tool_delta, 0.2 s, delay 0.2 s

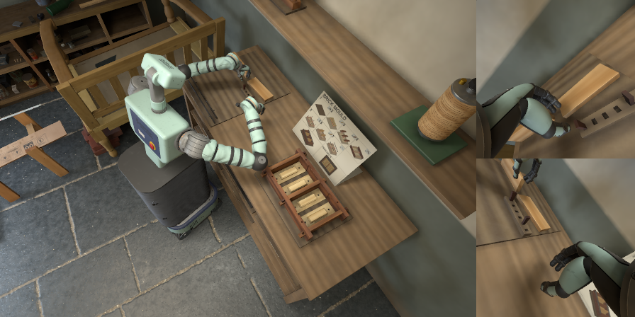R 111 1264 1009, 0 100 0, 66 0 75, 31, tips 12 17 104, 18 61 106, 3 61 105. L 42 1263 1300, 1 100 1, -76 1 -65, 30, tips 12 -18 105, 18 -61 106, 3 -61 106. Base. Camera 1388, 0 87 50, 100 0 0

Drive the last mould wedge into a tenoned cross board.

R501501500500500500501i500500500m500499500 L497500518500500500499t500500500i500500500 B500500500
